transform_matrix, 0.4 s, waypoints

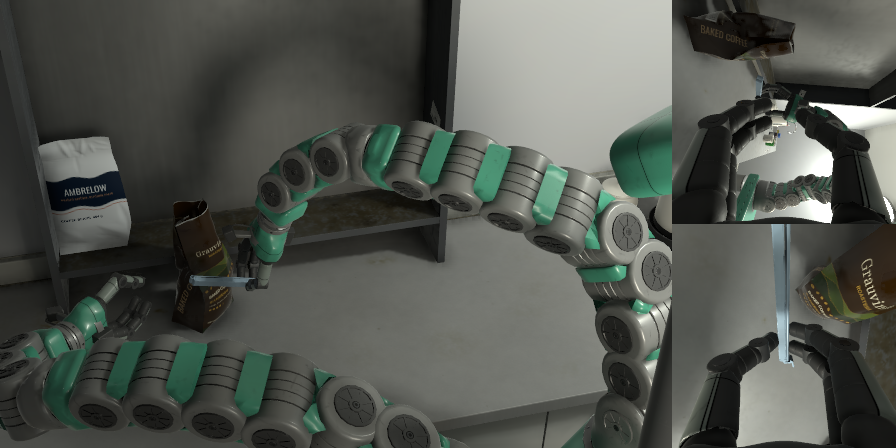R 749 -11 171, 34 14 -93, 84 -49 24, 7, tips 0 -13 145, 12 12 146, -12 11 147. L 763 218 264, 19 -98 -12, 2 -12 99, 25, tips 0 22 146, 12 -21 147, -12 -21 147. Camera -366 918 1312, 57 -59 -58, -73 -69 -1
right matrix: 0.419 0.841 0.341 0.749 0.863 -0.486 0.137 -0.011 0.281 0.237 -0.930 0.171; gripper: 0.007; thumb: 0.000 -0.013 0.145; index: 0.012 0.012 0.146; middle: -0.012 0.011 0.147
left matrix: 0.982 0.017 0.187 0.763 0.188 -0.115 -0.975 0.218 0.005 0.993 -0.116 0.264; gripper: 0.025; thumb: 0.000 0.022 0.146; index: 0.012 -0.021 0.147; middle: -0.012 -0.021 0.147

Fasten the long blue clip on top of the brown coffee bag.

right matrix: 0.237 0.876 0.419 0.751 0.924 -0.337 0.182 0.048 0.301 0.344 -0.889 0.230; gripper: 0.000; thumb: 0.000 -0.003 0.140; index: 0.012 0.004 0.143; middle: -0.012 0.002 0.144
left matrix: 0.982 0.016 0.188 0.758 0.188 -0.117 -0.975 0.203 0.006 0.993 -0.118 0.266; gripper: 0.026
